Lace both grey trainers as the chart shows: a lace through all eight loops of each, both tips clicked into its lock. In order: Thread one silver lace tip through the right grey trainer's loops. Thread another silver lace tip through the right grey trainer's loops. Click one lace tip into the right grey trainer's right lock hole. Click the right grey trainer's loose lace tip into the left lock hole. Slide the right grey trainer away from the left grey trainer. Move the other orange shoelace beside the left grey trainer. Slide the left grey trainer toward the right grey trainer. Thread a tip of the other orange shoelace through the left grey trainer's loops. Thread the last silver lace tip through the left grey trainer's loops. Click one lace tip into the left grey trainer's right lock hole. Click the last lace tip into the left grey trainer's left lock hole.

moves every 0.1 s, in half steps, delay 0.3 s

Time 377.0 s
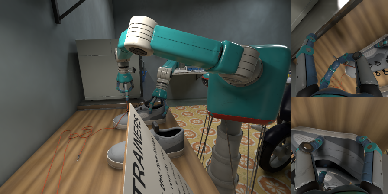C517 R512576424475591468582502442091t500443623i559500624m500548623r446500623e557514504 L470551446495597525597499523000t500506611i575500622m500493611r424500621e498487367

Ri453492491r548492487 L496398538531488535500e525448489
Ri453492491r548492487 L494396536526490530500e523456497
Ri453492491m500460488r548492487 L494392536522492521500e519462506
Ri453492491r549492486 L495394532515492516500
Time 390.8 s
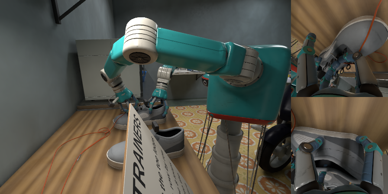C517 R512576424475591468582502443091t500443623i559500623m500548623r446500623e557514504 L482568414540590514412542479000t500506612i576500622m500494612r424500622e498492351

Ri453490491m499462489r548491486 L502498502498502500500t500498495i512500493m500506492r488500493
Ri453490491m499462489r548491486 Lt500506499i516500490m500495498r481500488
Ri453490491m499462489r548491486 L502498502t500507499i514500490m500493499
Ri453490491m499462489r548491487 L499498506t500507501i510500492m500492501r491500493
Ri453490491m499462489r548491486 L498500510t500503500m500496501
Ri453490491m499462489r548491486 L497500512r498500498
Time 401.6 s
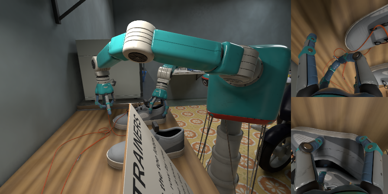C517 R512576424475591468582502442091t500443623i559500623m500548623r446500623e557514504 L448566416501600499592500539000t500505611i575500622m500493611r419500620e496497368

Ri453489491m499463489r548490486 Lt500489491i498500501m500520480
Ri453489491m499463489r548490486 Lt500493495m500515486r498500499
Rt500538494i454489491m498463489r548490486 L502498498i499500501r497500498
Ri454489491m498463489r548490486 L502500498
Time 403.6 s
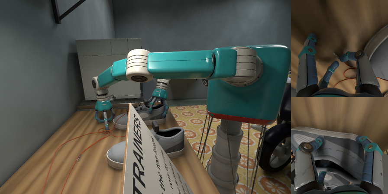C517 R512576424475591468582502442091t500443623i559500623m500548623r446500623e557514504 L444586421500600500594500535010t500511611i576500622m500488612r417500619e496510375

Rt500537494i453489491m498463489r548490486 L507504487i503500497m500500499r497500497
Rt500538494i453489491m498463490r548490486 L509510475i503500497r496500497
Ri454489491m498463490r548490486 L509510479r496500497
Rt500537495i453489492m498463490r548490487 L504506491
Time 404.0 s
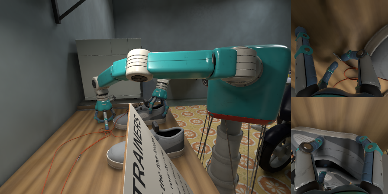C517 R512576424475591468582502442091t500443623i559500623m500548623r446500623e557514504 L444586421500600500594500535015t500514611i593500611m500486612r410500614e495510375

Ri453489492m498463490r548490487 L502502500r497500497
Rt500538494i454489491m498463490r548490486 L502500500r496500497
Ri453489491m498463490r548490486 Lr496500496
Rt500537494i453489491m498463489r548490486
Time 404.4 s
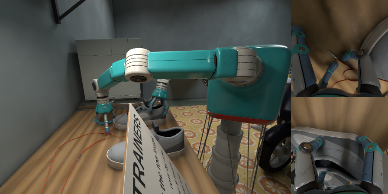C517 R512576424475591468582502442091t500443623i559500623m500548623r446500623e557514504 L445588417500600500594500535015t500514611i596500609m500486611r407500612e495510371

Ri453489492m498463490r548490487 Lr495500495
Ri454489491m498463490r548490486 L500496500r497500497
Rt500538494i453489491m498463490r548490486 L500492500r498500498
Ri453489491m498463490r548490486 L501490504
Rt500537495i453489492m498463490r548490487 L497492512
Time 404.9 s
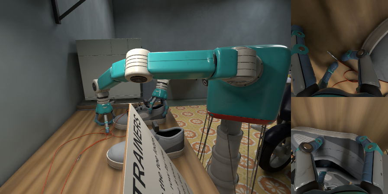C517 R512576424475591468582502442091t500443623i559500623m500548623r446500623e557514504 L445588417500600500594500535015t500514611i596500608m500486611r406500610e495510371

Ri454489492m498463490r548490487 L497496514r498500498
Rt500537494i453489491m498463490r548490486 L498502508
Rt500538494i454489491m498463490r548490486 L500502502r498500498
Ri454489491m498463490r548490486 Lr498500498
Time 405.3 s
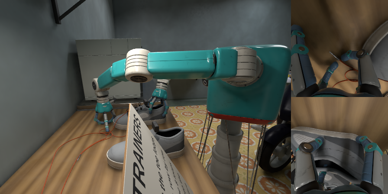C517 R512576424475591468582502442091t500443623i559500623m500548623r446500623e557514504 L445587419500600500594500535015t500514611i596500608m500486611r407500611e495510372

Rt500537495i453489492m498463490r548490487 Lr498500498
Ri453489492m498463490r548490487 Lr498500498
Rt500537494i453489491m498463490r548490486 L500498498r498500498
Rt500538494i453489491m498463490r548490486 Lr498500498
Ri454489491m498463490r548490486
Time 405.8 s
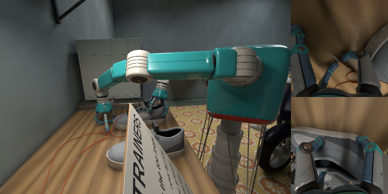C517 R512576424475591468582502442091t500443623i559500623m500548623r446500623e557514504 L444588420500600500594500535015t500514611i596500608m500486611r408500613e495511374

Rt500537495i453489492m498463490r548490487
Ri453489492m498463490r548490487 L502496500
Rt500537494i453489491m498463490r548490486 Lt500495500m500505500r494500495
Rt500538494i453489491m498463490r548490486
Ri454489491m498463490r548490486 Lt500495500m500505500
Rt500537494i454489491m498463490r548490486 Lt500495500m500505500
Ri453489492m498463490r548490487 Lt500495500m500505500
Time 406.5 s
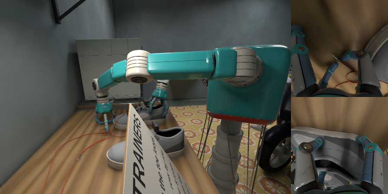C517 R512576424475591468582502442091t500443623i559500623m500548623r446500623e557514504 L444588419500600500594500535013t500513612i596500608m500487611r409500613e495511374

Ri453489491m498463490r548490486 Lt500495500m500505500
Rt500538494i453489491m498463490r548490486 L502496498t500496496i499500501m500506495
Ri454489491m498463490r548490486 L502492498i497500503m500507493r502500501
Rt500537494i454489491m498463490r548490486 L500486500t500493494i496500503m500511492r503500502
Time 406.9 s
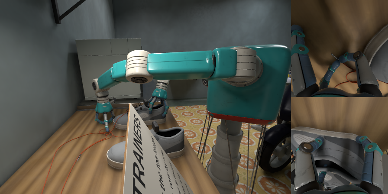C517 R512576424475591468582502442091t500443623i559500623m500548623r446500623e557514504 L444588420500600500594500535001t500507612i596500608m500493612r404500609e495511374

Ri453489492m498463490r548490487 L500482500i495500504r503500503
Ri453489491m498463490r548490486 L500480498t500492495m500512492r504500503
Rt500538494i453489491m498463490r548490486 L502474498t500491494i496500503m500513491r504500503
Ri453489491m498463490r548490486 L500466500t500491493m500513490r504500503e500476498
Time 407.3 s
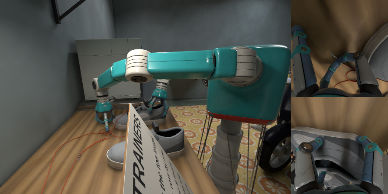C517 R512576424475591468582502442091t500443623i559500623m500548623r446500623e557514504 L444587420500600500594500535000t500507612i594500611m500493612r406500610e495510374

Rt500537494i453489491m498463490r548490486 L500462500t500490492i497500502m500514488r504500503
Ri454489491m498463490r548490486 L502468500i497500502m500515488
Rt500538494i454489491m498463490r548490486 Lt500489491m500516486r503500502
Ri453489491m498463490r548490486 L502494498
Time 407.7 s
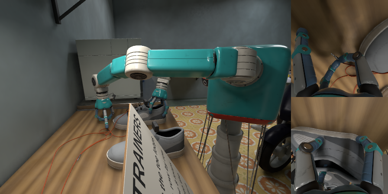C517 R512576424475591468582502442091t500443623i559500623m500548623r446500623e557514504 L444581420500600500594500535000t500506612i589500614m500493613r411500614e495505373

Rt500537494i453489491m498463490r548490486 Lt500488490i498500501m500518485r502500501
Ri453489491m498463490r548490486
Ri453489491m498463490r548490486 L500490500t500488489i498500502m500519483r502500501
Ri454489491m498463490r548490486 L502476500
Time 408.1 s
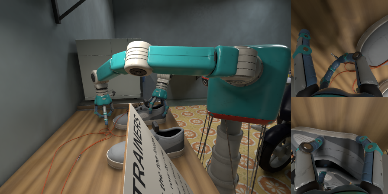C517 R512576424475591468582502442091t500443623i559500623m500548623r446500623e557514504 L445578419500600500594500535000t500506612i587500616m500493613r414500616e495504372

Ri453489491m498463490r548490486 L506454501500502500500t500487488i497500502m500520481r502500501
Ri453489491m498463490r548490486 L510424500500506500500t500486487i499500500m500521480r502500501
Ri453489491m498463490r548490486 L519408496500508498500
Ri453489491m498463490r548490486 L535414487500508492500t500485486i499500500m500522478r502500501
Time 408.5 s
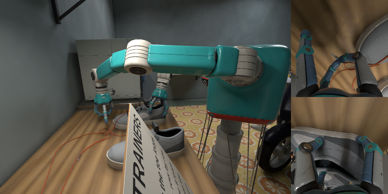C517 R512576424475591468582502442091t500443623i559500623m500548623r446500623e557514504 L445573420500600500594500535000t500506613i584500618m500493613r416500617e496501372

Rt500538494i454489491m498463490r548490486 L555436473501506486500i497500502m500523478r502500501
Ri454489491m498463490r548490486 L575464457500506480500t500484485m500523476r502500502e512464435
Rt500537494i454489491m498463490r548490486 L589482446502506474500e514472427
Ri453489491m498463490r548490486 L594490444500506471500t500483484i498500501m500524475r502500501
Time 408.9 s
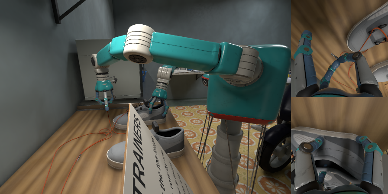C517 R512576424475591468582502442091t500443623i559500623m500548623r446500623e557514504 L450558418503600500595497530000t500506613i583500618m500493613r418500618e497493367

Ri454489491m498463490r548490486 L592494452500508471500m500525474
Ri453489491m498463490r548490486 L584504473497510469500
Ri454489491m498463490r548490486 L569514501490514469500t500482482i498500501m500526472r502500501
Ri453489491m498464490r548490486 L554524532484518472500
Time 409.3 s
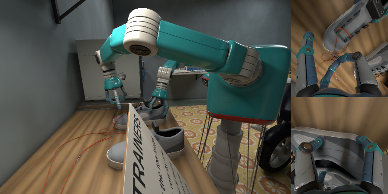C517 R512576424475591468582502442091t500443623i559500623m500548623r446500623e557514504 L469554407521598500595480525000t500506613i580500620m500493613r420500620e500487352

Ri453489491m498463490r548490486 L539530547483518476500t500481481i497500501m500527470r503500501
Ri454489491m498463490r548490486 L527528547487512483500
Rt500538494i454489491m498463490r548490486 L519522537492508490500
Rt500537494i454489491m498463490r548490486 L511514525495504497500
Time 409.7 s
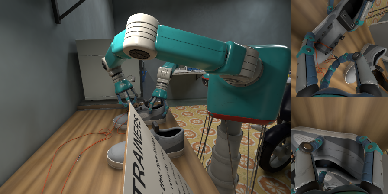C517 R512576424475591468582502442091t500443623i559500623m500548623r446500623e557514504 L483558409540591488591462517000t500506613i578500621m500493613r422500621e499489353

Ri453489491m498464490r548490486 L505508513
Ri454489491m498463490r548490486
Rt500538494i454489491m498463490r548490486
Rt500537494i453489491m498464490r548490486 Li499500501r501500501
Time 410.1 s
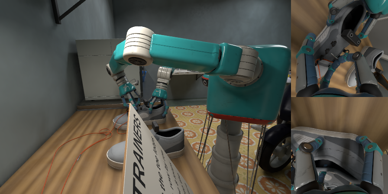C517 R512576424475591468582502442091t500443623i559500623m500548623r446500623e557514504 L486563416545587481589457515000t500506613i576500621m500493613r424500621e496495365

Ri453489491m498464490r548490486
Ri454489491m498464490r548490486 L502498502
Ri454489491m498464490r548490486 L500500508
Ri453489491m498464490r548490486 L499502514
Ri453489491m498464490r548490486 L499502516502500500500e501500516
Ri454489491m498464490r548490486 L501504515502498500500
